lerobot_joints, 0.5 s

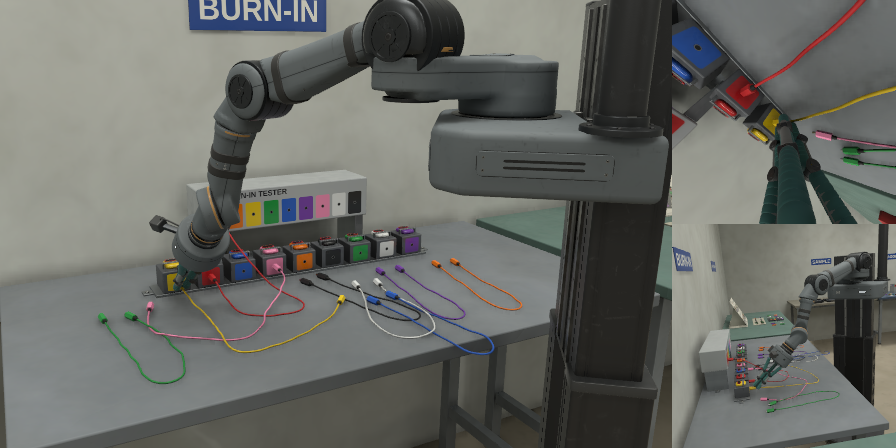R joints -35 62 99 61 37 -31 85, 686 -235 43, 51 -50 -70, -50 50 -71, 8. Torso joints 938. Base. Camera 112 973 526, 19 -95 -26, -98 -20 0
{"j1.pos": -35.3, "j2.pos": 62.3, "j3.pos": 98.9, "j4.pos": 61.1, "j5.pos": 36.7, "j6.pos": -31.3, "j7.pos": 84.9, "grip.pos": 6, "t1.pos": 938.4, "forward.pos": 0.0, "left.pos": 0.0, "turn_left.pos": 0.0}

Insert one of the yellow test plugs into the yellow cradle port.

{"j1.pos": -35.7, "j2.pos": 62.7, "j3.pos": 98.8, "j4.pos": 61.4, "j5.pos": 36.4, "j6.pos": -31.5, "j7.pos": 85.2, "grip.pos": 22, "t1.pos": 938.4, "forward.pos": 0.0, "left.pos": 0.0, "turn_left.pos": 0.0}
